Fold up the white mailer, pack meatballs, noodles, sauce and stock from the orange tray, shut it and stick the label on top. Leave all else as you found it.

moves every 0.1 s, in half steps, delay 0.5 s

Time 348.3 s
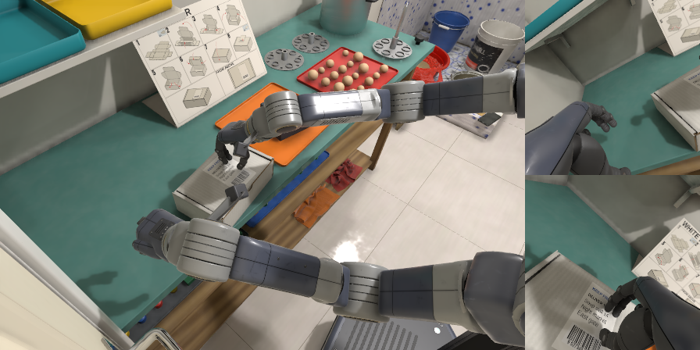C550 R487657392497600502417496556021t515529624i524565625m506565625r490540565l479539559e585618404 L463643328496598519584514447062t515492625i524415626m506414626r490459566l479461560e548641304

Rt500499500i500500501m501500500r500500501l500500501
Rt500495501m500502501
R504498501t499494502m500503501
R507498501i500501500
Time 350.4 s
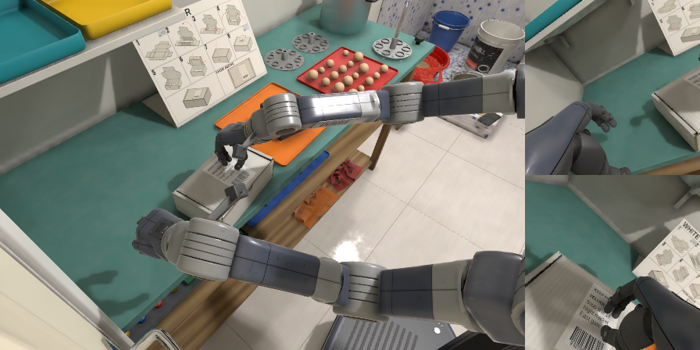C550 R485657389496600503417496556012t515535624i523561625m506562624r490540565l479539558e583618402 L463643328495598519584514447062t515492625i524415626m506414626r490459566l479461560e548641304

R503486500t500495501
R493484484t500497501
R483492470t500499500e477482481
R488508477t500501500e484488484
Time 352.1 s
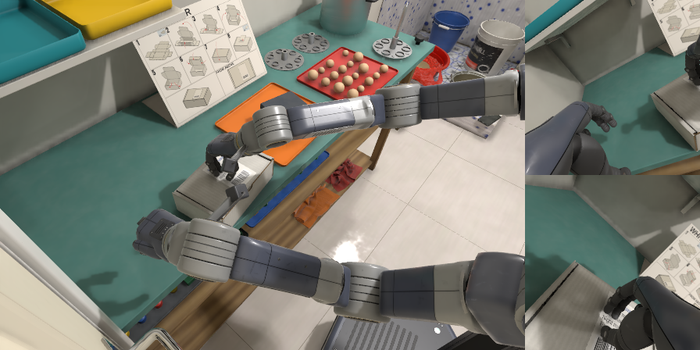C550 R482658384497600502417496556018t515531624i524563625m506563625r490540566l479539560e579615398 L463643328496598520584514447062t515492625i524415626m506414626r490459566l479461560e548641304

R547458559500486503500t500479499i500520500m500523500
R547458559500486503500t500485498
R547458557502488504500i500506498
R547456557502488504500
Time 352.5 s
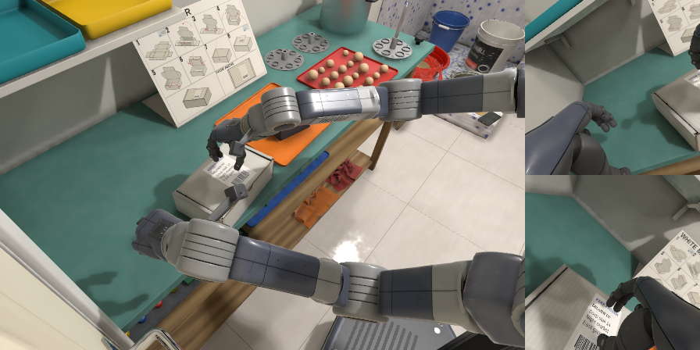C550 R486648390494600503415493552057t515512625i524583626m506583626r490540566l479539560e584616405 L463642327495598520584514447062t515492625i524415626m506414626r490459566l479461560e548641304

R547456557502486504500e546496538
R544460554502488504500e543494536
R527476533
R508492509500498500500
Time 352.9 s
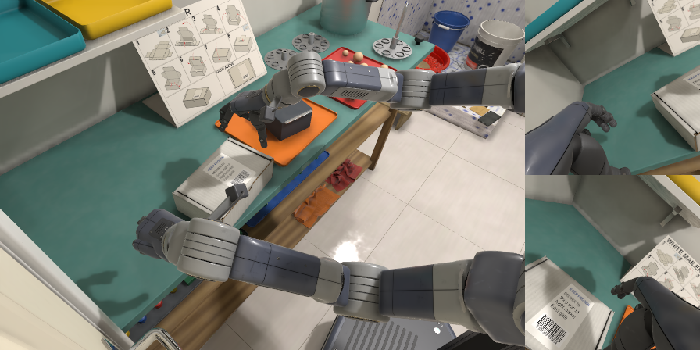C550 R496639404490599503410490543096t515489623i524603625m506606626r490540566l479539560e595617416 L463643328496598520584514447062t515492625i524415626m506414626r490459566l479461560e548641304

hold
hold
hold
R503498500
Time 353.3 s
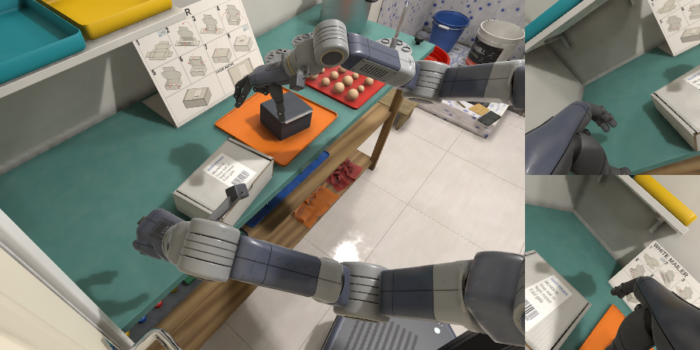C550 R504631415487599504407487535096t515488623i523601626m506606626r490540566l479539560e603617423 L463642328495598519584514447062t515492625i524415626m506414626r490459566l479461560e548641304

hold
hold
hold
hold
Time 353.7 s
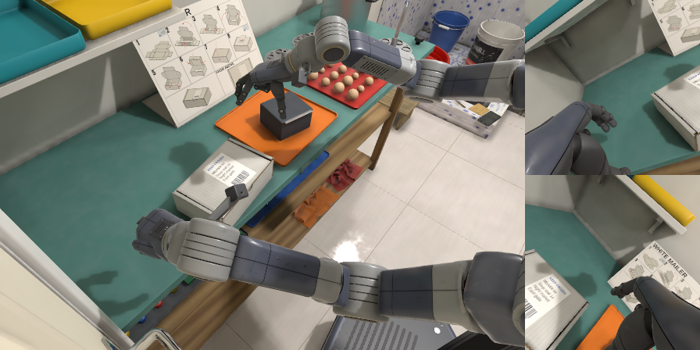C550 R503631414488599504407487535096t515488623i523601626m506606626r490540566l479539560e603617423 L463643328495598519584514447062t515492625i524415626m506414626r490459566l479461560e548641304

hold
hold
hold
hold
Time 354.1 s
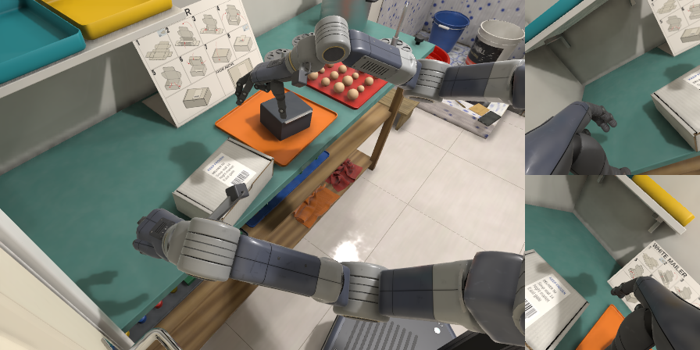C550 R503631415488599504407487535096t515488623i523601626m506606626r490540566l479539560e603617423 L463643328495598519584514447062t515492625i524415626m506414626r490459566l479461560e548641304

hold
hold
hold
hold
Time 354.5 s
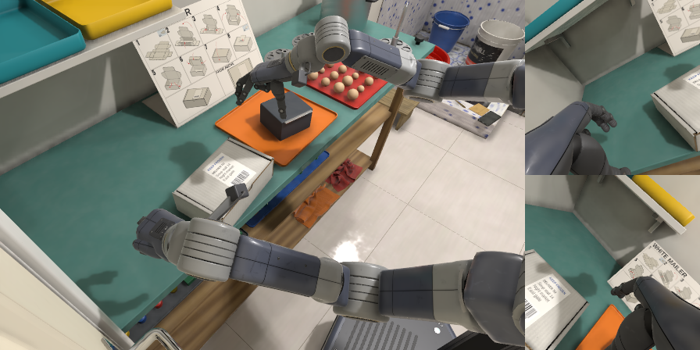C550 R503631415488599504407487535096t515488623i523601626m506606626r490540566l479539560e603617423 L463643328495598519584514447062t515492625i524415626m506414626r490459566l479461560e548641304

done
